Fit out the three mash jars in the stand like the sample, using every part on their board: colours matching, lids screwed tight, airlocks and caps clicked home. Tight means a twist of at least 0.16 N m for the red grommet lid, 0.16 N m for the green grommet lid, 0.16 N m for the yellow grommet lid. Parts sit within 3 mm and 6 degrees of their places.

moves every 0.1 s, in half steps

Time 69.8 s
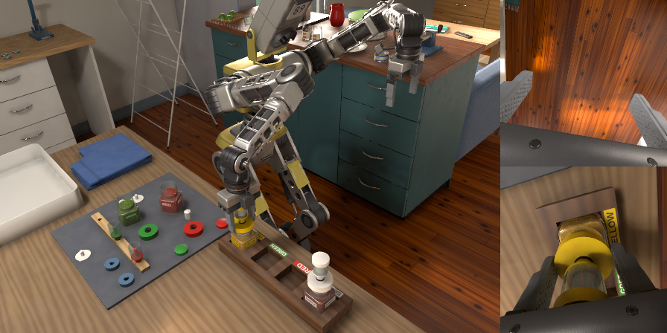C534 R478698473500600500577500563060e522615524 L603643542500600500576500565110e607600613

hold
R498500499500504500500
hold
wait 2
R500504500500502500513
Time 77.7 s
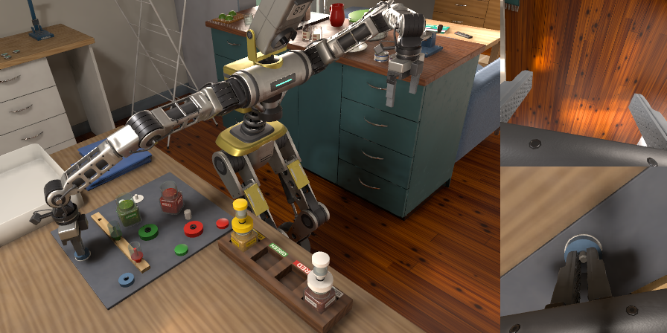C534 R357717475500600500469500595009e415636508 L603643542500600500576500565110e607601613

hold
R500496500
R500482500
R500462500
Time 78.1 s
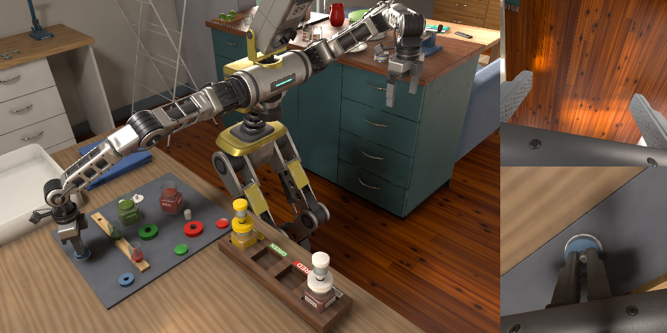C534 R357715475500600500469500595008e416635508 L603643542500600500576500565110e607601613

R503430503500496500500
R508404508500492500500
R517400521500488500500
R527412538500484500500
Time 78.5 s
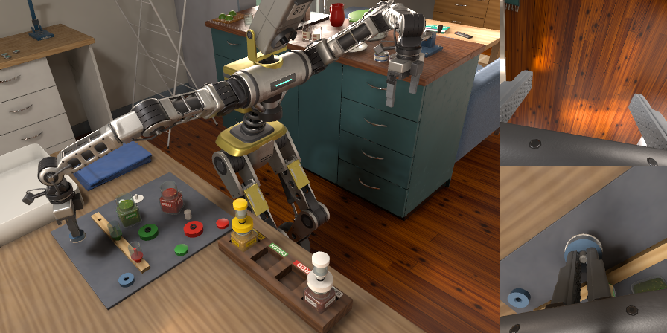C534 R359697477500600500464500593008e423623505 L603643542500600500576500565110e607601613

R540434557500482500500e555416498
R553454574503480499500e558416506
R560474586503480499500
R565492590502480501500
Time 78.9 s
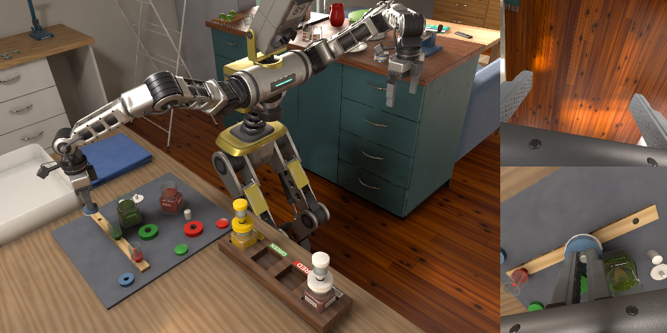C534 R369686492500600499451501587008e435605506 L603643542500600500576500565110e607601613

R567502591502478501500
R562506587503480499500
R547510567501484498500
R530512542501490498500
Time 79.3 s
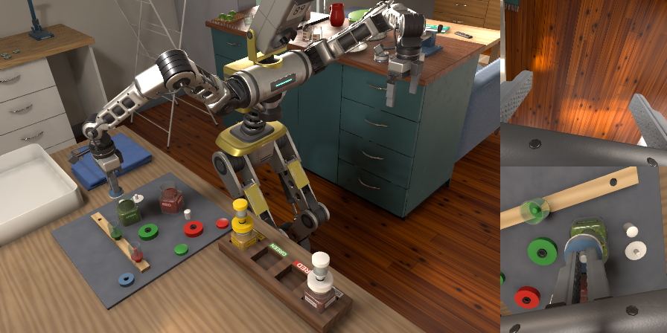C534 R382687510500600499439501579008e444594510 L603643542500600500576500565110e607601613

R514508517
hold
R500500500
hold
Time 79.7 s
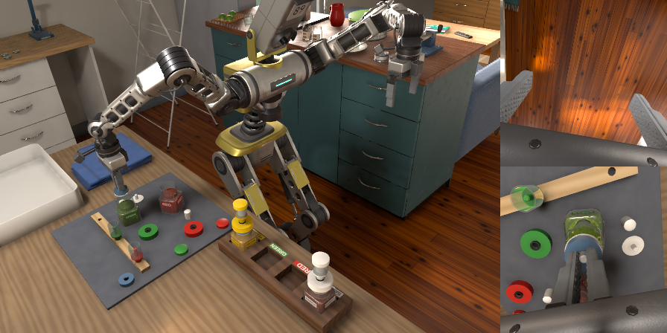C534 R384688512500600500438501578008e444594511 L603643542500600500576500565110e607601613

R500504500
R501514503502500501500
R501526503
R501530503
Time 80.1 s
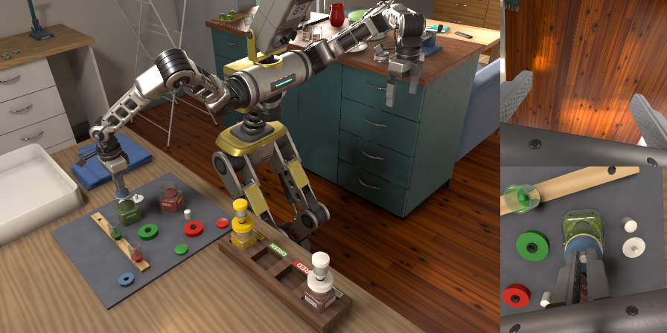C534 R384692513500600500438500578008e443595510 L603643542500600500576500565110e607601613

R501530503
R500526500
R500522500
R500520500
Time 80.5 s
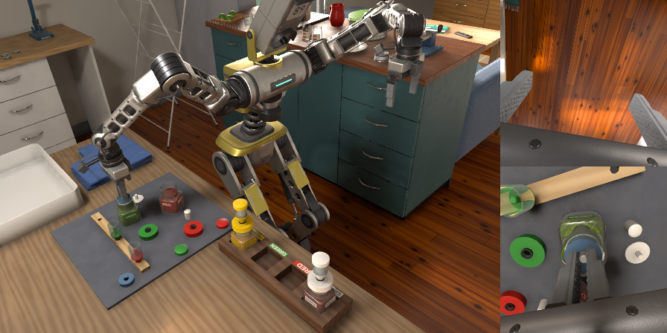C534 R384697513500600500438500578008e441597510 L603643542500600500576500565110e607601613

R500518500
R500514500
R500510500
hold
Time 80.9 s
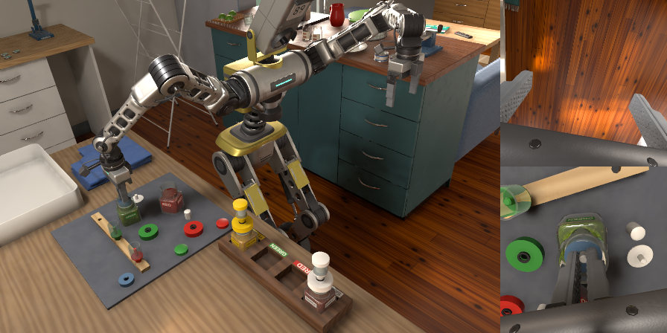C534 R384700513500600500438500578008e439598509 L603643542500600500576500565110e607601613

R501502498500500500507
hold
R500500500
hold
R500498500
R500482500
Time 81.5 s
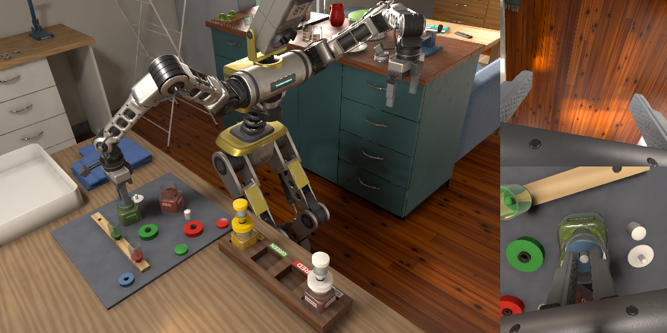C534 R384700513500600500438500578015e439598509 L603643542500600500576500565110e607601613

R499466493500498500517
R496466465500494500500
R490476434500490500518
R484492408500480500500
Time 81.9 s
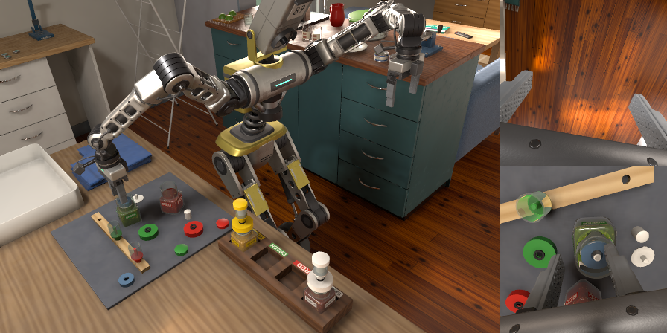C534 R383694505500600500434500575048e443598508 L603643542500600500576500565110e607601613

R484508399500474500500
R488522423500478500500
R493528456498486499500
R497518483
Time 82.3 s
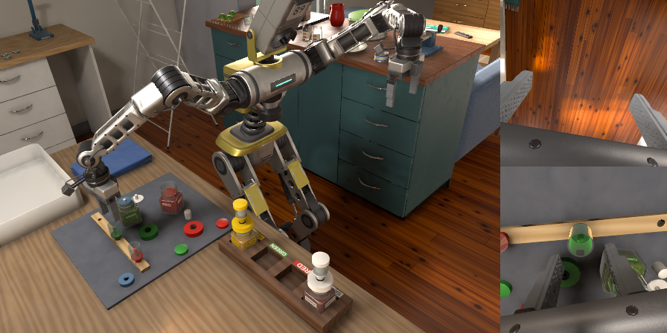C534 R380697489500600501423500564048e440604505 L603643542500600500576500565110e607601613

R500506496499498502500
hold
hold
R500516500498500499500
